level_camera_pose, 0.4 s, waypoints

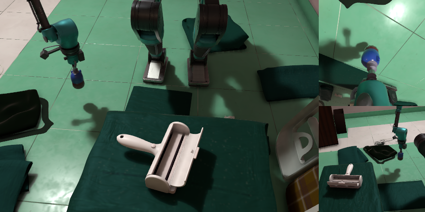R -317 696 893, 0 100 -1, -55 1 83, 0. Camera 844, 0 70 72, 100 -1 0
R421674473500600499445501583000

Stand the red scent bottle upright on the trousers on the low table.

R439655448501600499432501573000
